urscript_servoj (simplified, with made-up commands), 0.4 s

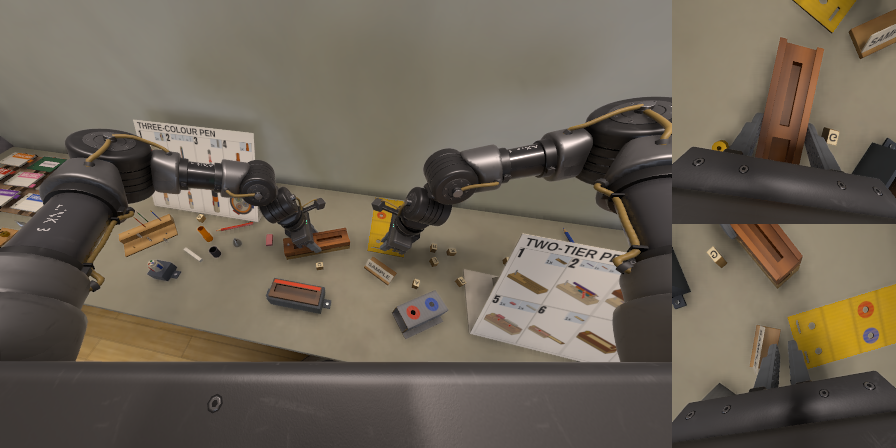R joints 93 30 -114 119 -55 -16 -80, 460 -142 98, 14 23 -96, 96 -28 8, 14. L joints 84 22 -113 99 -44 -8 -96, 505 67 42, 8 -37 -93, -98 -21 0, 56. Torso joints 771. Base. Head 0 54. Camera 124 0 657, 59 0 -81, 0 -100 0
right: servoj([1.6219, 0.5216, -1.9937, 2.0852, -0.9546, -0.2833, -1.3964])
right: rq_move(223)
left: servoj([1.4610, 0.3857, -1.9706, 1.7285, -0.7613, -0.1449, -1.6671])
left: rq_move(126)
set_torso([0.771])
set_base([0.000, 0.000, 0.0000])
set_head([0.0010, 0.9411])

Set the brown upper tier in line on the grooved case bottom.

left: servoj([1.4525, 0.3842, -1.9727, 1.7203, -0.7551, -0.1487, -1.6754])
left: rq_move(145)
set_base([0.000, 0.000, -0.0001])
set_head([0.0009, 0.9401])
